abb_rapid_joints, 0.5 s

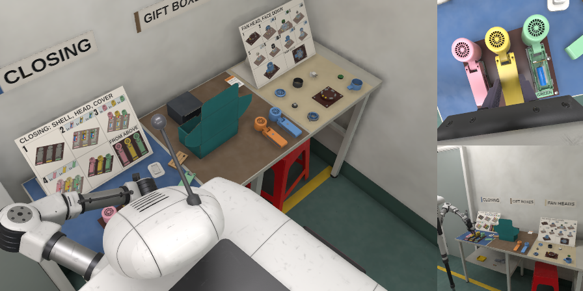R joints -29 107 109 135 -70 -67 77, 583 -196 73, 30 -5 -95, -15 -99 0, 37. Torso joints 666. Base. Camera -90 165 1283, 44 -48 -76, -73 -68 1
MoveAbsJ [-28.7,107.0,109.2,135.2,-69.9,-67.4,76.7], vmax, fine, tool0;
g_MoveTo 37.1;
Set_torso [666.4];
Set_base [0.0,0.0,0.0];

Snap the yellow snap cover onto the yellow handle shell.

MoveAbsJ [-28.0,105.2,111.8,134.5,-66.8,-68.0,73.8], vmax, fine, tool0;
g_MoveTo 0.0;
Set_base [0.1,-0.1,0.0];
